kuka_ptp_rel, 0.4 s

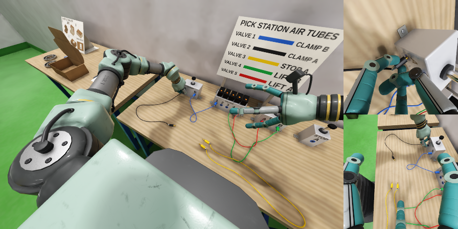R joints 60 34 -35 122 -116 95 -97, 436 -29 318, 9 81 -58, 83 -38 -40, 142, tips 0 -82 147, 71 41 147, -71 41 147. L joints 87 43 -114 72 -103 41 26, 678 320 53, 47 -15 -87, 88 9 46, 19, tips 0 -28 101, 12 -4 146, -11 -3 145. Torso joints 429. Base. Head 33 52. Camera 89 42 607, 52 33 -79, 54 -84 0

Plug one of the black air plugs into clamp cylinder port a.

R: PTP_REL {A1 0.00, A2 0.02, A3 0.03, A4 0.11, A5 -0.01, A6 0.01, A7 0.08}
L: PTP_REL {A1 0.05, A2 0.07, A3 -0.02, A4 0.16, A5 -0.12, A6 -0.01, A7 0.14}
L: GRIP(29.1)
L: SET_thumb({thumb_x 0.0, thumb_y -0.1, thumb_z 1.9})
L: SET_index({index_x 23.9, index_y -7.7, index_z 7.1})
L: SET_middle({middle_x -22.8, middle_y -7.8, middle_z 7.0})
